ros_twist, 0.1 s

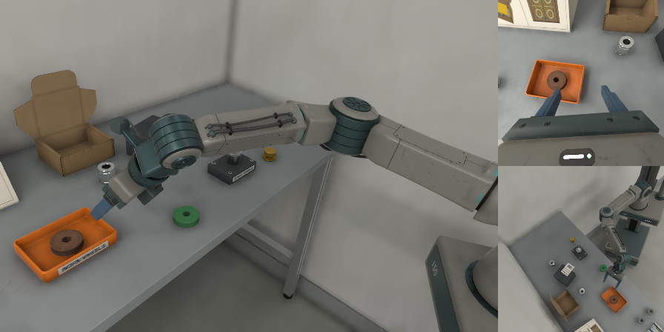R 815 50 91, 60 -10 -79, -19 -98 -1, 78. Camera 484 562 575, 13 -83 -54, -97 -23 12

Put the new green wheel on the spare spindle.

twist: {linear: {x: -0.183, y: -0.162, z: -0.003}, angular: {x: 0.00, y: 0.01, z: -0.51}}
gripper: {position: 0.078}
